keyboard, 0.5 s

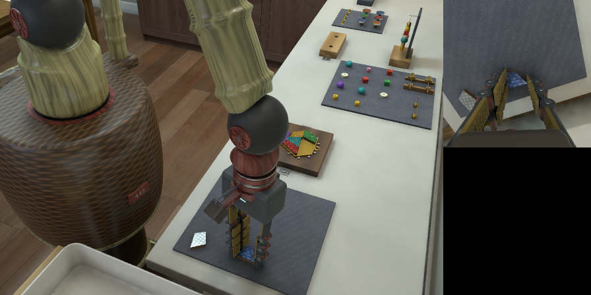R 47 610 449, 0 100 0, 73 0 -68, 32. Camera 640, 0 64 77, 100 0 0

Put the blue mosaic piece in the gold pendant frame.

> r8 x6
